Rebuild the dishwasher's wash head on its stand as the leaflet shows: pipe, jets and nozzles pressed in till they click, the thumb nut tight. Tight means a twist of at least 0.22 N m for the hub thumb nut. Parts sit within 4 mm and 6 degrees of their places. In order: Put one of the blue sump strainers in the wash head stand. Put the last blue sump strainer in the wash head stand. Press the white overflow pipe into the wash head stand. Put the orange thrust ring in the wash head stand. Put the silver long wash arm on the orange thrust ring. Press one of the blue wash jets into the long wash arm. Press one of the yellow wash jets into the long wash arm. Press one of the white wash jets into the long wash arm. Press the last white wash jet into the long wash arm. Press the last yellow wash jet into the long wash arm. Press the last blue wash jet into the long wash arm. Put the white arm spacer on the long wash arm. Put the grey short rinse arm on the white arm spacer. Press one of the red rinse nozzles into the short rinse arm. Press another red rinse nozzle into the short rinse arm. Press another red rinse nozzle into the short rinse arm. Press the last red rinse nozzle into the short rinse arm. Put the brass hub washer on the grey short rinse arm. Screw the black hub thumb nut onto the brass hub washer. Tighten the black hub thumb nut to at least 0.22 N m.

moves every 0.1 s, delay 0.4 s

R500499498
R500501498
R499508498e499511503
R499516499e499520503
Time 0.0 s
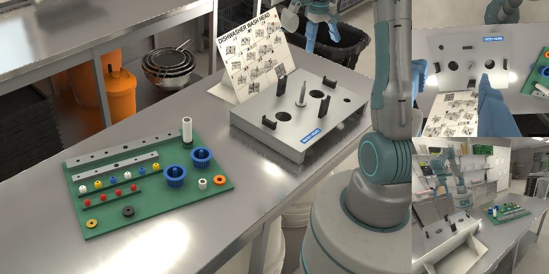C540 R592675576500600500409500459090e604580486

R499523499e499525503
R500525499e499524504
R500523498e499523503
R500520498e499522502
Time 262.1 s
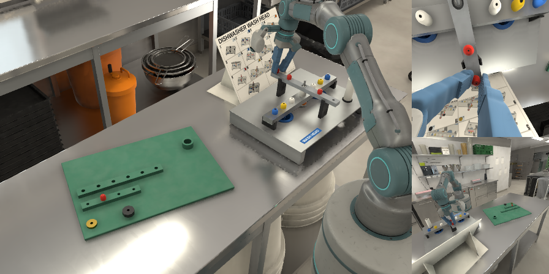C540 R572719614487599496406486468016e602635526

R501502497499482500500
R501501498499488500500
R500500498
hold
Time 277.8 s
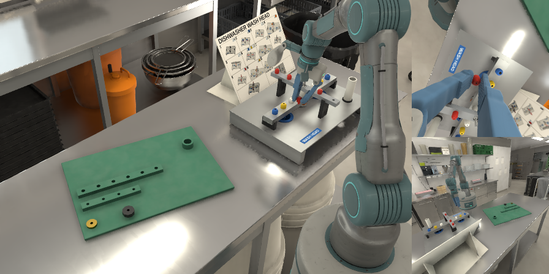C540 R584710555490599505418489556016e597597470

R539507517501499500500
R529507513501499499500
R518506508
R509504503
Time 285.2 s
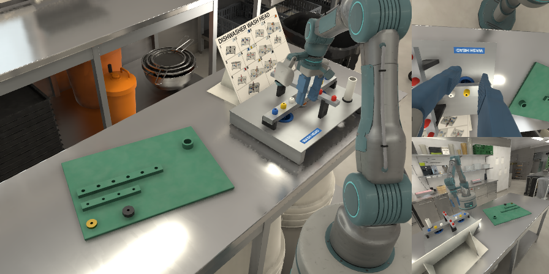C540 R581710547490599494412489454039e596597469

R452508474500510501500
R452508473500510502500
R453508473500510502500
R453508474500510501500
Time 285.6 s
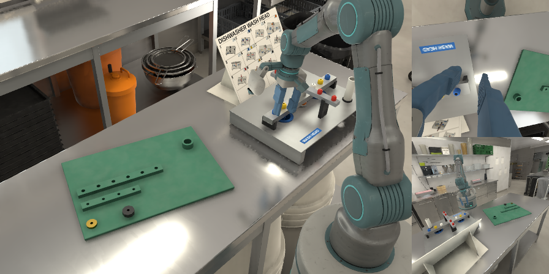C540 R561713536489599496406489469039e588594463

R453509474500510501500
R453510474500510501500
R454509474500511502500
R454509474500511502500
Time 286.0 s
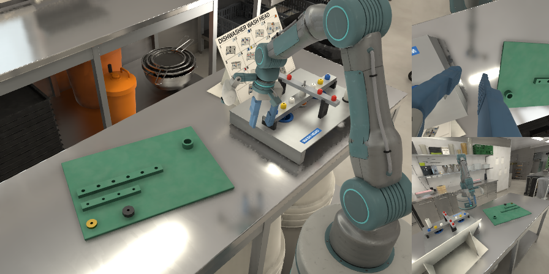C540 R543717527488599498402488481039e580594459

R454510474500510501500
R453510474500510501500
R453511474500510502500
R454510475500510502500
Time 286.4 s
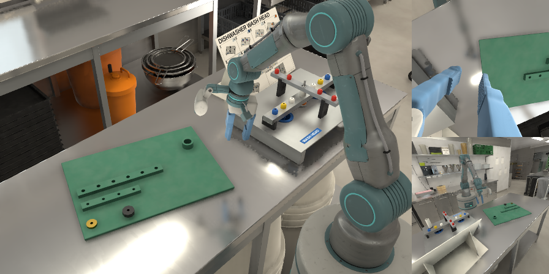C540 R520722515488599500401488499039e570595456

R455510475500510501500
R454510475500510501500
R454511475500510502500
R454511475500510502500
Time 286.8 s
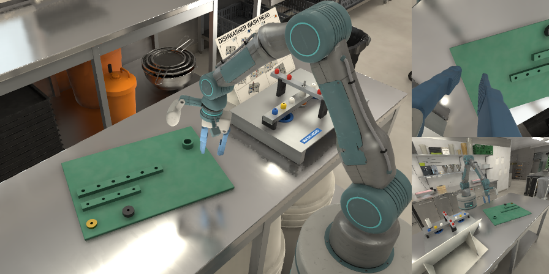C540 R499727504487599503402487514039e559599454

R454510475500510501500
R455510474500510501500
R455511474500511502500
R455511475501511502500
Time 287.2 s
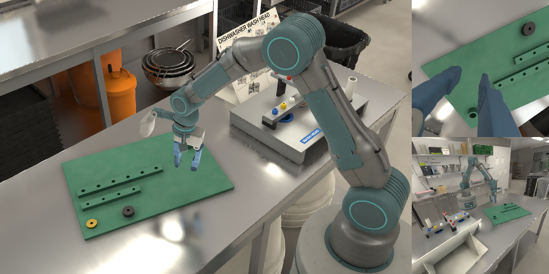C540 R479732493487599504405486529039e547605451

R454510475501510501500
R455510475500510501500
R455511475500510501500
R455511475501510502500
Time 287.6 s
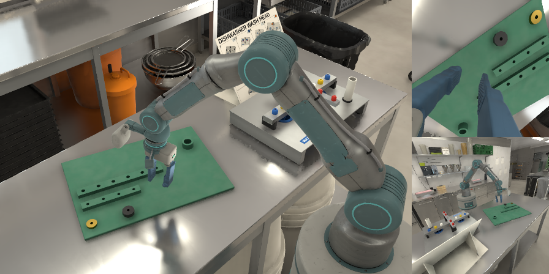C540 R459737482487599506411486544039e534613446

R455510474501510502500
R456509475500510501500
R462508479500508501500
R470506483501506501500
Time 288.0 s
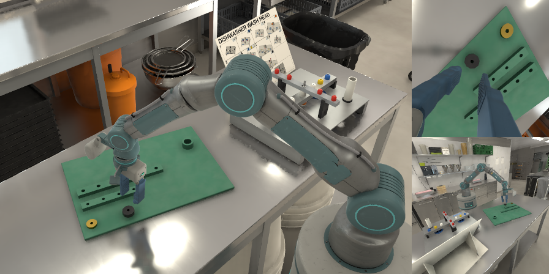C540 R439742472488599509419485557039e522625441

R481502489501504502500
R490500493500503502500
hold
hold
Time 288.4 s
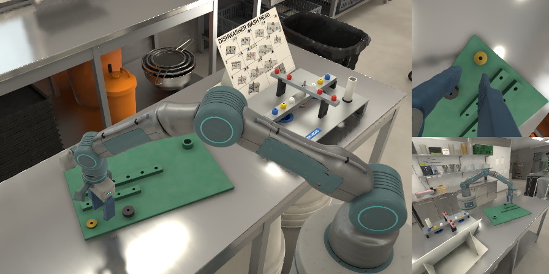C540 R420747462489599511428485568039e511641435

hold
hold
hold
R503498501
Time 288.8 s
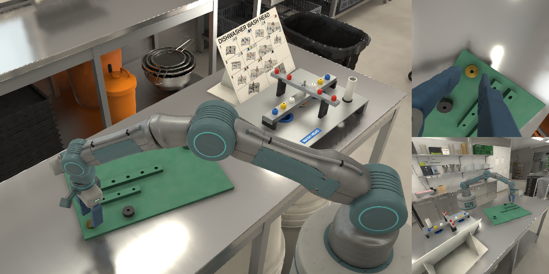C540 R414748459489599512432484571039e508647433

hold
hold
hold
R500506498
R498513497500499500500
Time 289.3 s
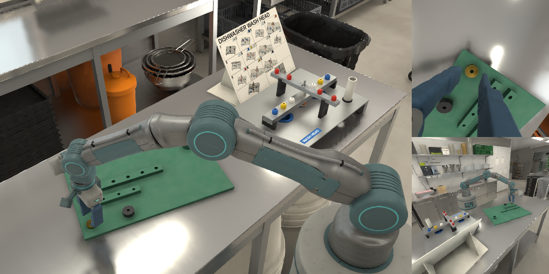C540 R414748459488599512432483571039e508647434

R498516497
R500513498
R502510498
R503507498
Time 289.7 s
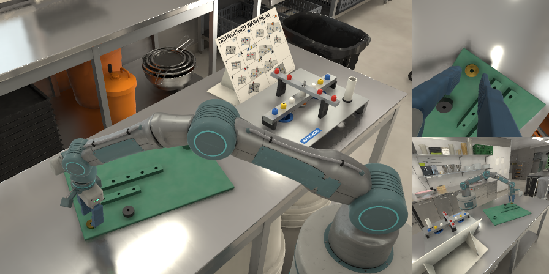C540 R414749459488599512432483571039e508647434

R503503498
hold
R502503499501500500496
hold
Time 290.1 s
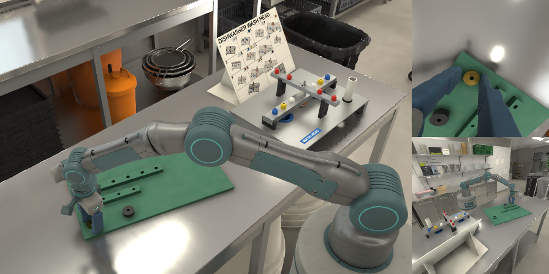C540 R413755458488599512431484571039e506652433

hold
hold
R501502501500500500496
hold
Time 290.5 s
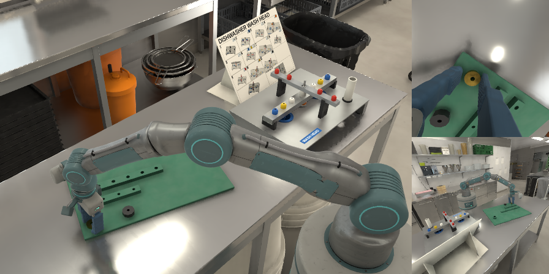C540 R413755458489599511431484571038e506652433

R501501501
hold
R501501500501500501496
hold
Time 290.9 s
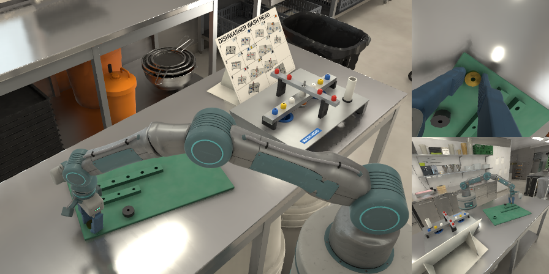C540 R414756457489599511431484570032e506653433

R501498500
R501494501
R501489501501500501497
R502485500
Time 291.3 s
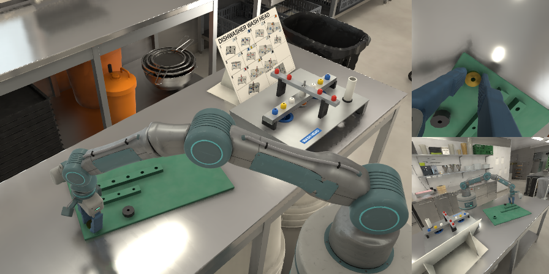C540 R414756458489599511431485571029e506653433

R502487499
R502493499
hold
hold
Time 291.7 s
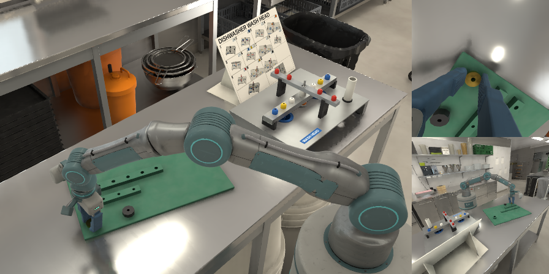C540 R413754458489599511431484570029e506651433

R510494506
R520489513
R530484521
R536482526
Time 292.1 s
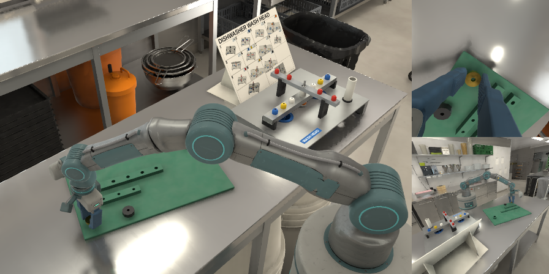C540 R413751458488599512431484570029e507649433

R540481530
R543482531
R544482531
R543482531
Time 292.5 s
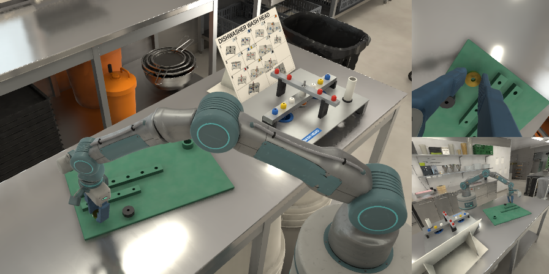C540 R420748463488599512431483570029e511641436

R543483532
R543484532500501499500
R544484532
R544484532
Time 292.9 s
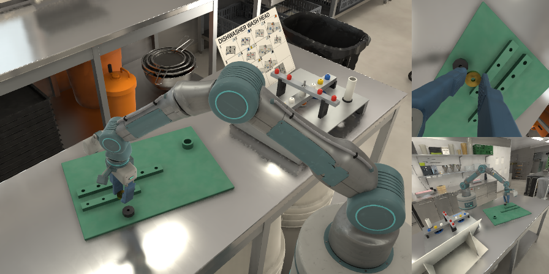C540 R436742475488599512431483570029e522626442

R544484532
R543484532
R543484532
R543485532
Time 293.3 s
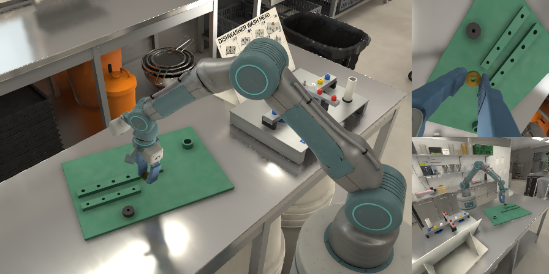C540 R456735490488599512431483571029e533615448

R544486532
R544486532
R544486532
R544486532
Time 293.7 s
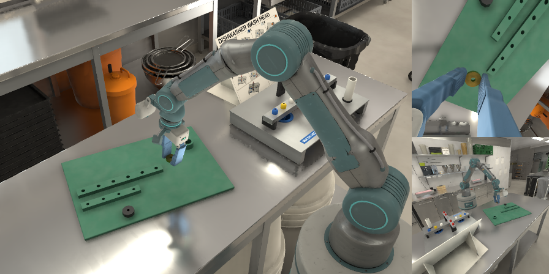C540 R472729502488599512431483571029e545607453

R544486532
R544487532
R544487533
R544487533
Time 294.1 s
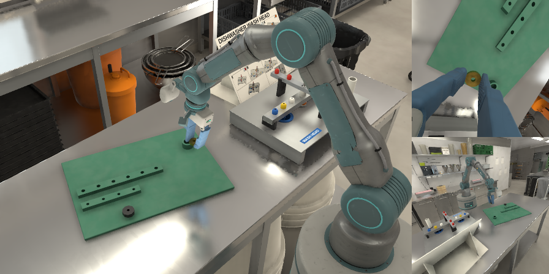C540 R493723518488599512431483571029e556603458

R544488532
R544489532
R544489532
R543488533
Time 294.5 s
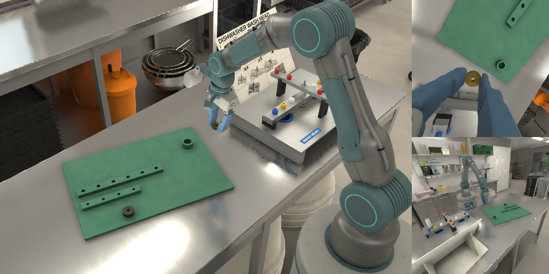C540 R509719530488599512431483571029e566600462

R543489532
R544490533
R544492532
R544492532
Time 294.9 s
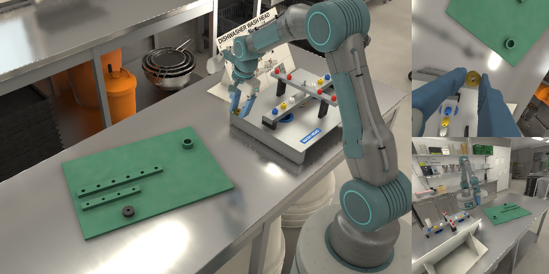C540 R527714544488599512431483571029e574599466

R543492532
R543493532
R544494533
R544495533
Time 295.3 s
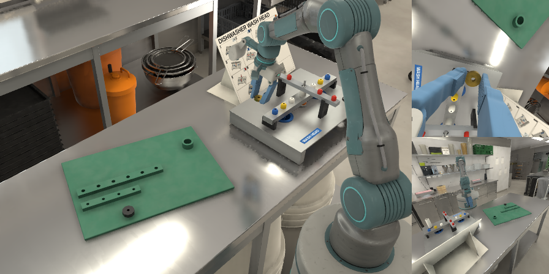C540 R548710560488599512431484571029e582601473

R544496533
R543498532
R542501531
R540504530
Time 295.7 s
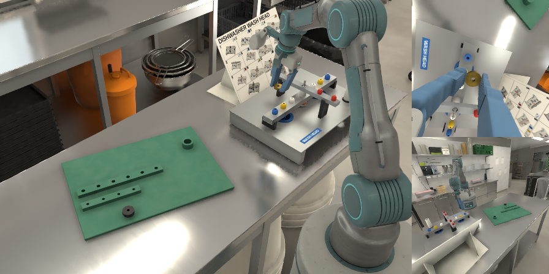C540 R565708573488599512431484571029e590606481

R534506525
R526507519
R516505511501501500500
R508503505
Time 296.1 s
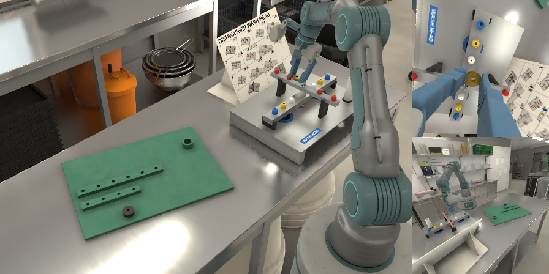C540 R586707589488599511431484571029e598614490

R502501501
hold
hold
hold
